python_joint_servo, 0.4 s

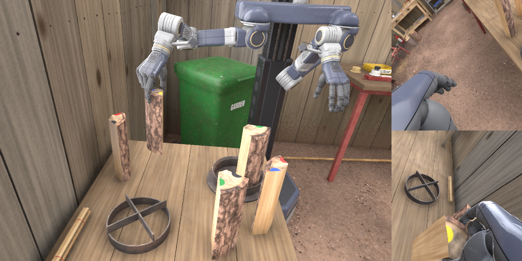R joints 85 88 -71 68 71 -71 15, 472 -639 272, 0 0 -100, 83 -56 0, 37, tips 15 10 125, 15 78 125, 6 45 63, -10 42 57, -22 41 52. L joints -71 58 42 99 -55 -99 2, 465 -38 254, 0 0 -100, -100 0 0, 96, tips 15 12 123, 21 -106 124, 4 -106 125, -13 -107 122, -28 -104 102. Torso joints 551. Base. Camera 1267 -598 586, -87 11 -48, 10 99 5
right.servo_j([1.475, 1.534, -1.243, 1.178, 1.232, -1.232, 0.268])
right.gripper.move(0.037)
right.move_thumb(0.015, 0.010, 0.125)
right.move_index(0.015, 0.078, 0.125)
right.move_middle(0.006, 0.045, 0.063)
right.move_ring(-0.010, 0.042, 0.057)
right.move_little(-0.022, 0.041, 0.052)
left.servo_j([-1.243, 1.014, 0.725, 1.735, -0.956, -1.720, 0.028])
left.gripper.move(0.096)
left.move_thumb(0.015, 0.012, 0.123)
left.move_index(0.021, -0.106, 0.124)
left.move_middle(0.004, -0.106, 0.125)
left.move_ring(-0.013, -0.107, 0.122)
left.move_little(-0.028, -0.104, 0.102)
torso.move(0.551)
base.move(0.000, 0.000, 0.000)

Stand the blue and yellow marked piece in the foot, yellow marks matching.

right.servo_j([1.279, 1.563, -1.283, 1.245, 1.168, -1.263, 0.492])
right.gripper.move(0.022)
right.move_thumb(0.017, 0.038, 0.120)
right.move_index(0.018, 0.050, 0.118)
right.move_ring(-0.010, 0.043, 0.056)
right.move_little(-0.021, 0.041, 0.052)
left.servo_j([-1.241, 1.024, 0.719, 1.734, -0.962, -1.727, 0.024])
torso.move(0.547)
